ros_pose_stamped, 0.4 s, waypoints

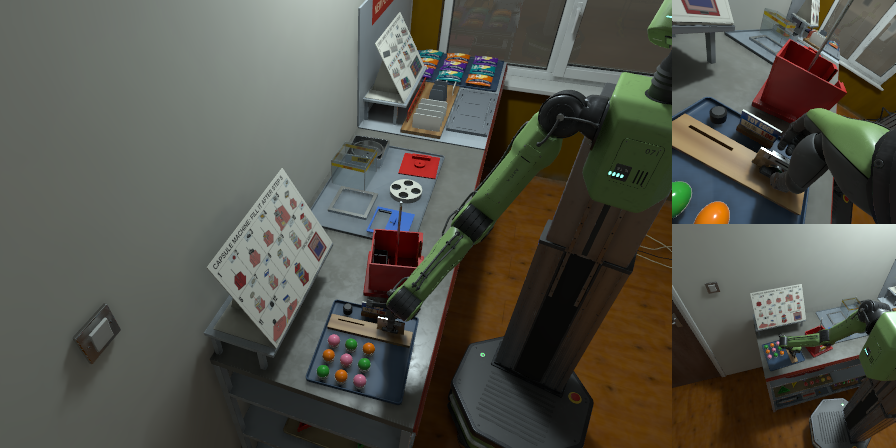R 383 -413 60, 11 -9 -99, -96 -27 -8, 36, tips 15 22 124, 23 72 125, 6 72 126, -10 40 66. Base. Camera 1169 -84 1210, -62 -40 -67, -53 85 -2
pose: {position: {x: 0.3834, y: -0.4134, z: 0.0599}, orientation: {x: 0.795, y: -0.603, z: 0.072, w: 0.003}}
gripper: {position: 0.0356}
thumb: {thumb_x: 0.0148, thumb_y: 0.0216, thumb_z: 0.1244}
index: {index_x: 0.0235, index_y: 0.0720, index_z: 0.1254}
middle: {middle_x: 0.0063, middle_y: 0.0724, middle_z: 0.1257}
ring: {ring_x: -0.0099, ring_y: 0.0405, ring_z: 0.0657}
base: {forward: 0.0000, left: 0.0000, turn_left: 0.000}

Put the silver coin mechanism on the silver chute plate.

pose: {position: {x: 0.3831, y: -0.4134, z: 0.0598}, orientation: {x: 0.795, y: -0.603, z: 0.073, w: 0.006}}
gripper: {position: 0.0195}
thumb: {thumb_x: 0.0148, thumb_y: 0.0302, thumb_z: 0.1244}
index: {index_x: 0.0235, index_y: 0.0638, index_z: 0.1254}
middle: {middle_x: 0.0063, middle_y: 0.0624, middle_z: 0.1257}
ring: {ring_x: -0.0100, ring_y: 0.0404, ring_z: 0.0658}
base: {forward: 0.0000, left: 0.0000, turn_left: -0.001}
